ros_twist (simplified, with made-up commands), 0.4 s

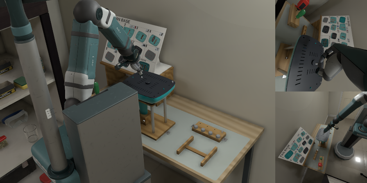R 269 -473 350, -31 -31 -90, 85 -52 -11, 0, tips 17 34 107, 20 53 109, 7 45 63. Base. Camera -866 448 1194, 66 -52 -54, -65 -76 -7

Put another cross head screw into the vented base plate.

twist: {linear: {x: 0.161, y: 0.103, z: -0.082}, angular: {x: -0.01, y: -0.01, z: 0.36}}
gripper: {position: 0.000}
thumb: {thumb_x: 0.000, thumb_y: 0.000, thumb_z: 0.000}
index: {index_x: 0.001, index_y: -0.001, index_z: -0.002}
middle: {middle_x: 0.000, middle_y: 0.000, middle_z: 0.000}
cmd_vel: {linear: {x: 0.000, y: 0.000}, angular: {z: 0.000}}
